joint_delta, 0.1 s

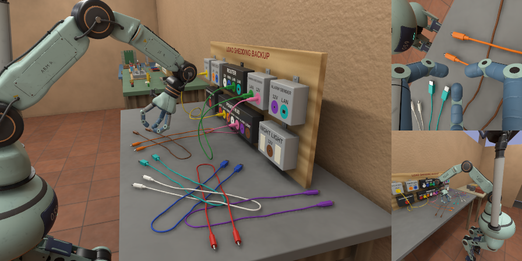R joints -19 34 83 7 86 14, 375 182 73, -56 -2 -83, 82 6 -56, 27, tips 0 -22 133, 19 10 132, -19 11 132. Torso joints 171. Base. Camera 315 -790 424, 22 91 -35, 97 -25 -4

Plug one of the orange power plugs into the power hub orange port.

R476530475450531441499t500500500i500500500m500499500 B500500500
